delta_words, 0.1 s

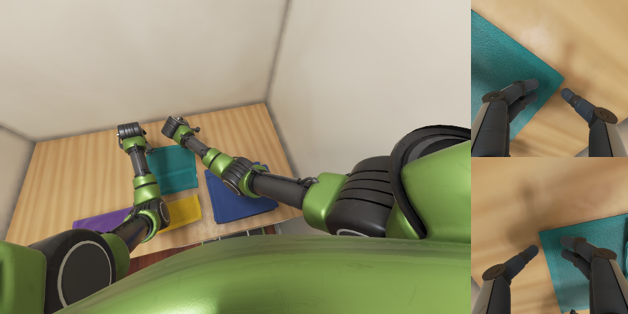R -251 788 474, 0 100 0, 6 0 -100, 34, tips 0 -26 146, 12 25 146, -12 25 146. L -457 789 435, 1 100 0, -66 1 75, 35, tips 0 27 145, 12 -26 146, -12 -26 146. Base. Head -12 64. Camera 1652, 0 90 44, 100 0 0

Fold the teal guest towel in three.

R right 1 down 2 away 1 cw 1 close 1t500500500i500501500m500500500 L down 1 away 1 close 1t500500500i500500500m500500500 B500500500
